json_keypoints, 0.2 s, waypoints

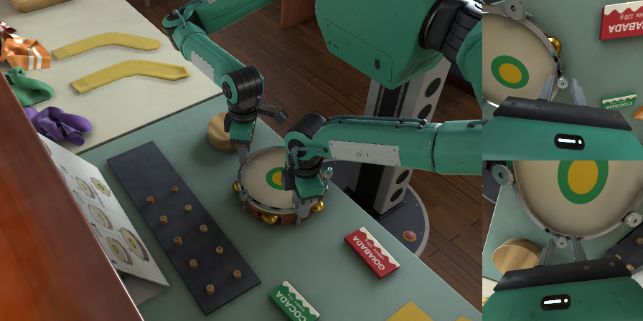R 489 -5 70, 0 1 -100, 71 70 1, 33. L 486 205 71, 0 0 -100, 37 93 0, 33. Base. Camera 968 675 877, -40 -58 -71, -82 58 -1
{"right": {"points": [488.8, -6.4, 189.8, 469.8, -24.1, 69.7, 507.7, 13.1, 70.0]}, "left": {"points": [486.9, 205.6, 191.0, 496.3, 230.0, 70.9, 476.6, 180.9, 71.1]}, "base": [0.0, 0.0, 0.000]}

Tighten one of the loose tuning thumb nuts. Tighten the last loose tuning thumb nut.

{"right": {"points": [487.2, -8.7, 207.8, 468.6, -26.0, 87.5, 506.5, 11.3, 88.0]}, "left": {"points": [486.0, 208.5, 208.7, 496.0, 232.1, 88.6, 476.3, 183.0, 88.9]}, "base": [0.1, -0.1, 0.000]}
